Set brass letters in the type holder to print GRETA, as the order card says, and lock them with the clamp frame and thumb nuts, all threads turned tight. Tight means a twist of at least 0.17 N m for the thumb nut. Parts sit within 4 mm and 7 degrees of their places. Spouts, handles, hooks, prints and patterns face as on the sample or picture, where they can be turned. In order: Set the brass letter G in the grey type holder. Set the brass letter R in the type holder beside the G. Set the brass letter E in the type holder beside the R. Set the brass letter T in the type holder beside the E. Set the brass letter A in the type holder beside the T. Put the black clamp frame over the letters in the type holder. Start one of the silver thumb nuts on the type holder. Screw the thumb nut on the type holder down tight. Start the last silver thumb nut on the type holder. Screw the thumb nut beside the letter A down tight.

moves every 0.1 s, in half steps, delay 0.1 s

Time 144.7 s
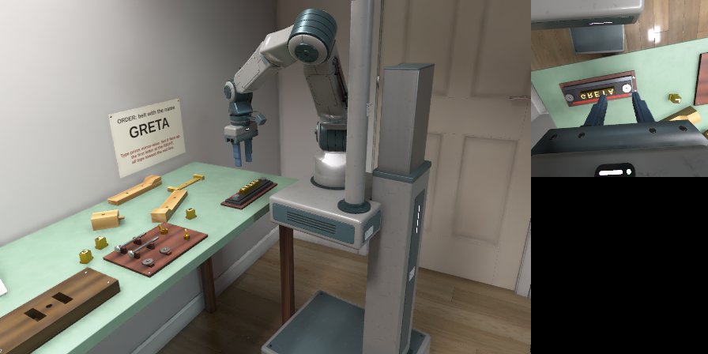C521 R476600547500600500441500419042e525504484

done
